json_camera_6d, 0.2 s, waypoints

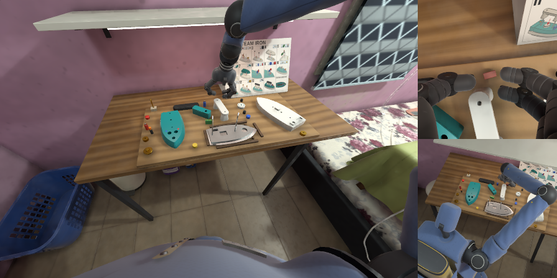R 54 -241 759, -11 38 92, 99 4 11, 32, tips 0 -28 159, 15 27 160, -15 27 160. Base. Head 3 48. Camera 479, 0 -67 -75
{"arm": {"position": [0.054, -0.241, 0.759], "rotation": [-0.005, -0.925, 0.381, 0.994, 0.039, 0.106], "gripper": 0.032, "thumb": [0.000, -0.028, 0.159], "index": [0.015, 0.027, 0.160], "middle": [-0.015, 0.027, 0.160]}, "base": [0.000, 0.000, 0.000], "head": [0.045, 0.837]}

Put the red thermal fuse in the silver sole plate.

{"arm": {"position": [0.054, -0.230, 0.772], "rotation": [-0.005, -0.925, 0.381, 0.993, 0.038, 0.107], "gripper": 0.032, "thumb": [0.000, -0.028, 0.159], "index": [0.015, 0.027, 0.160], "middle": [-0.015, 0.027, 0.160]}, "base": [0.000, 0.001, -0.001], "head": [0.045, 0.836]}
